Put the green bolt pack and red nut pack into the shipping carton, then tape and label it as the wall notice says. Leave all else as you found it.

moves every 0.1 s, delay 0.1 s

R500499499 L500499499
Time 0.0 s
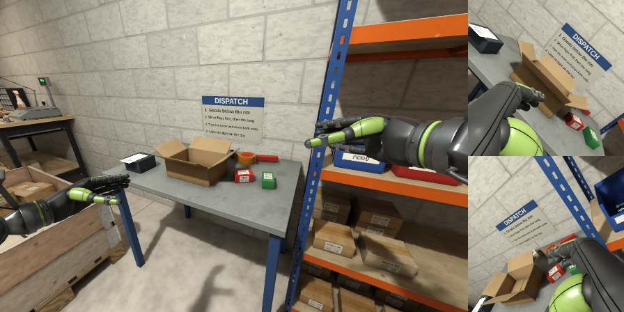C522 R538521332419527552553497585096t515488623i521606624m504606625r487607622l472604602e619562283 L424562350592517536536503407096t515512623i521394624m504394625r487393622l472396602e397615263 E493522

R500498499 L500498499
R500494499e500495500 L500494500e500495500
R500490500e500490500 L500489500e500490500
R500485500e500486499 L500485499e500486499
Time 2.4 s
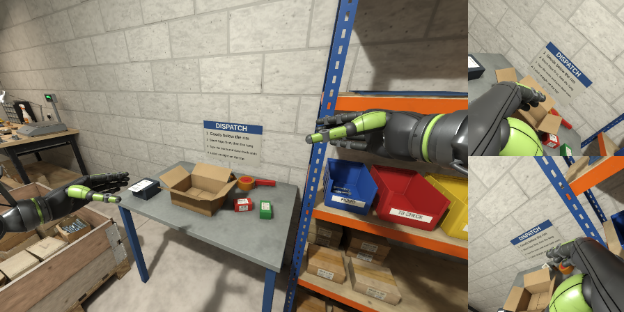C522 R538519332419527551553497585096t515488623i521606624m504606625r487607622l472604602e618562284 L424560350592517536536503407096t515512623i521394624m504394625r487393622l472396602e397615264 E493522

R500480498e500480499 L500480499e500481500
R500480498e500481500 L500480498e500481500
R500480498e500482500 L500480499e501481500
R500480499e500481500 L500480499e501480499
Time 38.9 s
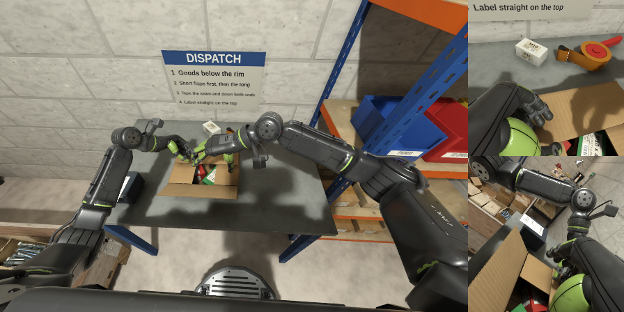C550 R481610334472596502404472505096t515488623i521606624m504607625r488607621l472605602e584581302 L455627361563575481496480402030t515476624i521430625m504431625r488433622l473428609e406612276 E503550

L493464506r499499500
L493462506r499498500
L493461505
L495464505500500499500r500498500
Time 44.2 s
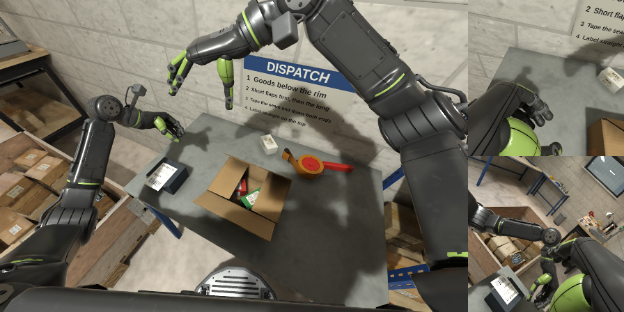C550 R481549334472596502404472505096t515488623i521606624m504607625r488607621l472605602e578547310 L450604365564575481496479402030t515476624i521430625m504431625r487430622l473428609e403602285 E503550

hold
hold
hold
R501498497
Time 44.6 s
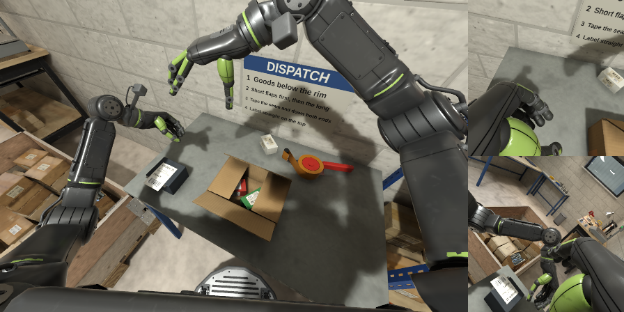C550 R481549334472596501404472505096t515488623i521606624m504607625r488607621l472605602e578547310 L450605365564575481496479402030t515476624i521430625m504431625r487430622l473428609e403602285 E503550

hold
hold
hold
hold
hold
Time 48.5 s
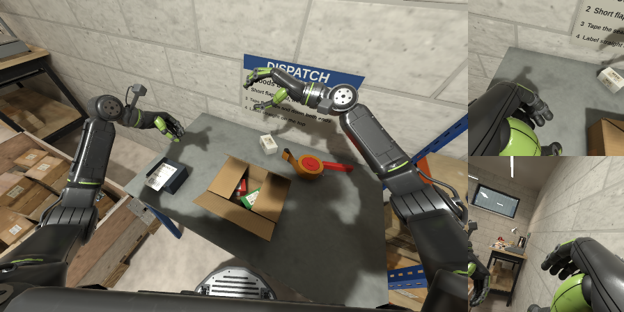C550 R512567366421558517456425550050t515516624i521580625m504582625r488581621l472583609e599587289 L450605365564575481496479402030t515476624i521430625m504431625r487430622l473428609e403602286 E503550

R551535514490508513500i500502500
R550536510490507511500
R550536508490506510500e502513483
R550537506489506508500
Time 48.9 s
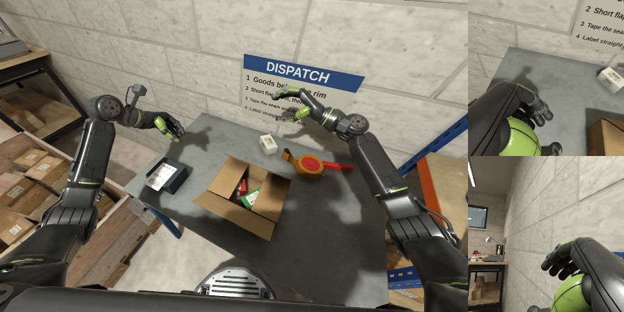C550 R536584373412542522482427566051t515514624i521580625m504580625r488581621l472583609e599599278 L450605365564575481496479402030t515476624i521430625m504431625r487430622l473428609e403602286 E503550

R550537504488506506500
R549538502488505504500
R548538501488505503500
R548538499487505502500
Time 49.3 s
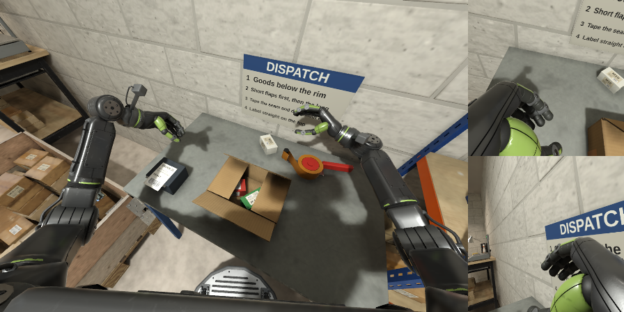C550 R558601376410538522494439579051t515514624i521580625m504580625r488581621l472583609e601602273 L450605365564575481496479402030t515476624i521430625m504431625r487430622l473428609e403602286 E503550

R547538498487505500500
R547538497486505498500e507490505
R546539497485505497500e506487509
R545540496484506496500e505486511
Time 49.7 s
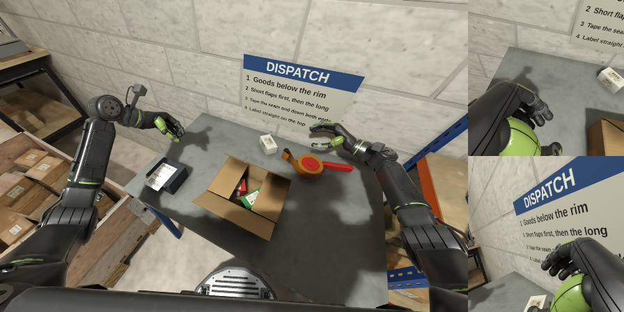C550 R579618375412543521500457590051t515514624i521580625m504580625r488581621l472583609e603600272 L450605365564575481496479402030t515476624i521430625m504431625r487430622l473428609e403602286 E503550

R543540496483507494500e502485514
R541538496481509491500
R535535496480510488500
R524525498481510488500
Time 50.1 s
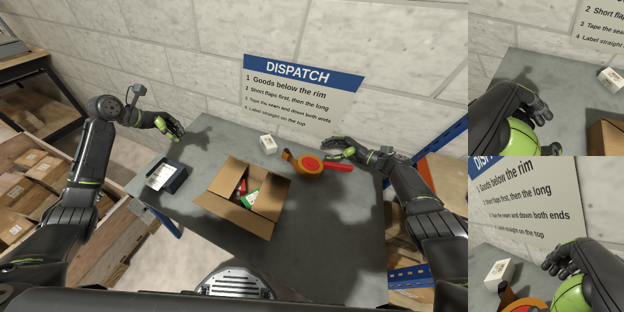C550 R597636374419556517508482598051t515514624i521580625m504580625r488581621l472583609e605594277 L450604365563575481496479402030t515476624i521430625m504431625r487430622l473428609e403602286 E503550

R512513500486508490500 L499499498
R503504500493505494500
R499500499498502497500
hold
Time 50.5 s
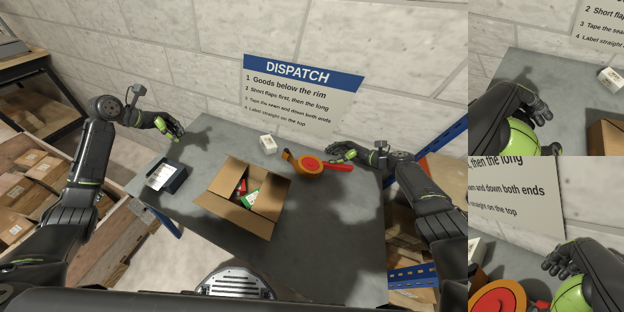C550 R603642374428567514517497599051t515514624i521580625m504580625r488581621l472583609e608591276 L450604365563575481496479402030t515476624i521430625m504431625r487430622l473428609e403602286 E503550

R499499499
hold
hold
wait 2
R498498499
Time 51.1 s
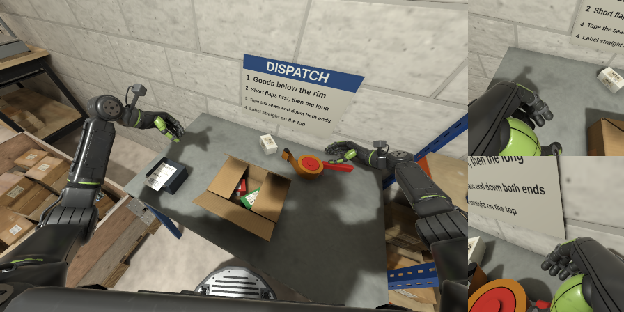C550 R603643374428568514517497599051t515514624i521580625m504580625r488581621l472583609e608591275 L450604365563575481496479402030t515476624i521430625m504431625r487430622l473428609e403602286 E503550

R497497498
R498498498
hold
hold
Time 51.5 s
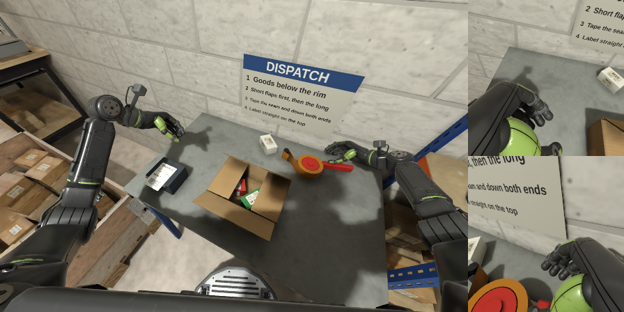C550 R602643373428568514517497599051t515514624i521580625m504580625r488581621l472583609e608591275 L450604365563575481496479402030t515476624i521430625m504431625r487430622l473428609e403602286 E503550

hold
R499508496
R499517492499500500500
R500521491
R500517492t500503500i500496500m500496500r500496500l500496500
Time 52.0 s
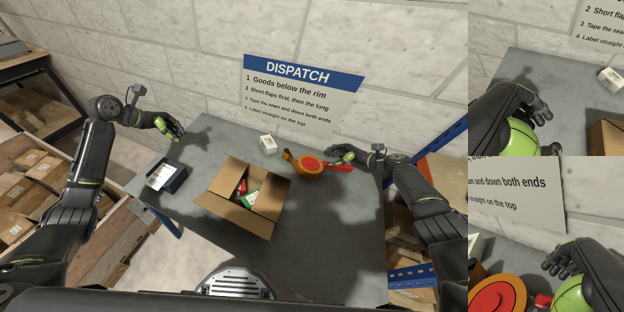C550 R602647372428568514517498599051t515514624i521580625m504580625r488581621l472583609e607593275 L450604365563575481496479402030t515476624i521430625m504431625r487430622l473428609e403602286 E503550

R499514493t500510499i500495500m500497499
R500511494t500503500i500497500m500497500
R499506496t501511499i500495500m500497500
Rt500497500i500500501m500500501
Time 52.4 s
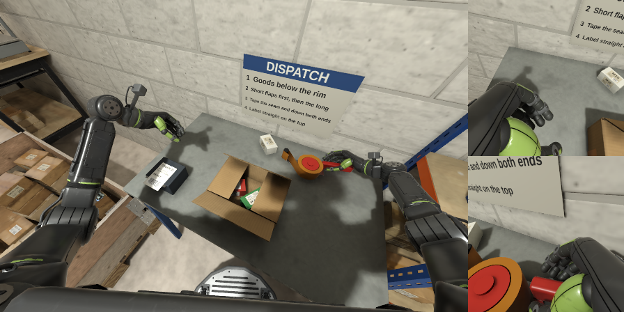C550 R602654370428568513517498599041t515520624i521576625m504577625r488577621l472579609e605595276 L450604365563575481496479402030t515476624i521430625m504431625r487430622l473428609e403602286 E503550

Ri500501500
Rt499501501i500495500m500495500r500495500l500494500
R500498499t500503501
Rm500494500r500495500l500494500
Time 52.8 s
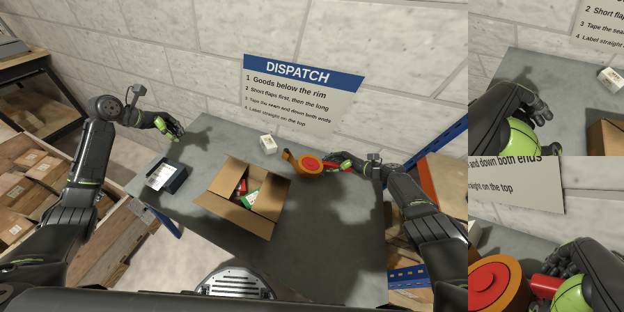C550 R602654369428568513517498599041t515519624i521575625m504575626r488576622l472577609e604595276 L450604365563575481496479402030t515476624i521430625m504431625r487430622l473428609e403602286 E503550

Rt500504500i500495500m500495500r500495500l500494500
Rt500505500i500495500m500495500r500495500l500495500
Rt500505500i500495500m500494500r500495500l501495500
Rt500505500i500500499m500494500r500495500l501495500
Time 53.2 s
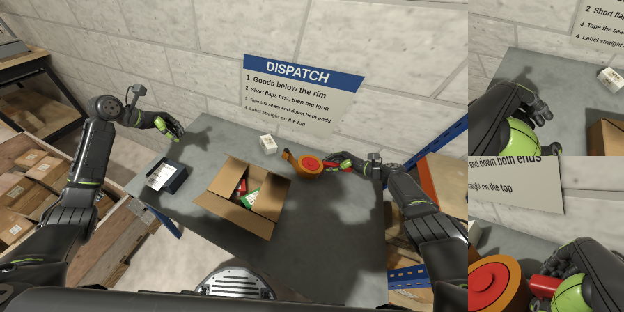C550 R603654369428568514517498599027t515525625i521567626m504568626r488569622l472569609e604595276 L450604365563575481496479402030t515476624i521430625m504431625r487430622l473428609e403602286 E503550

Rt500505500i500501500m500494500r500495500l500495500
Rt500505500m500499500r500495500l500496500
Rt500507498i500497500m500497499r500495500l500497500
Rt502523491i499488496m500493496
